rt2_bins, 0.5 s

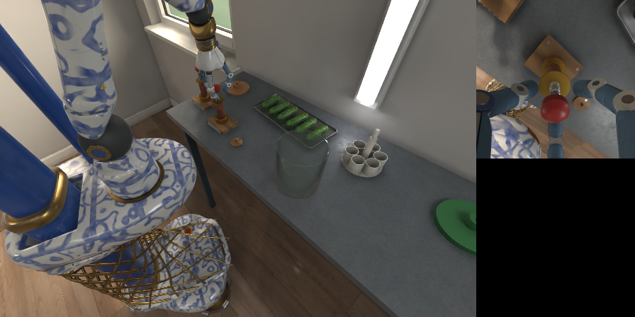R 384 198 153, 4 2 -100, 52 -85 0, 44, tips 0 -30 146, 26 15 146, -26 15 147. Base. Camera 233 -481 572, 18 64 -75, 93 -37 -9

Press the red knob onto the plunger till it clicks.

0 115 119 189 139 109 127 165 128 127 128 129 129 128 127 129 128 128 128 128
